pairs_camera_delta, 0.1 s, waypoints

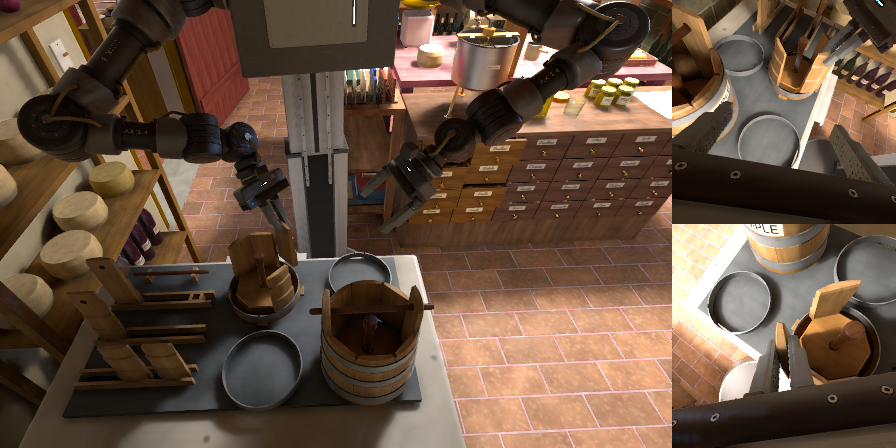R -123 5 833, 43 85 29, -68 52 -52, 12. L 84 -33 774, -72 62 29, -30 -66 69, 110. Base. Camera 774, -1 -71 -70

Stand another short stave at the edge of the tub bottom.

R: position x=-5 y=+6 z=-2 rotation rx=+0.5 ry=+0.2 rz=+0.2 grip=-11 | L: rotation rx=+0.0 ry=-0.4 rz=-0.4 | base forward=+0 left=+0 turn_left=+0.0
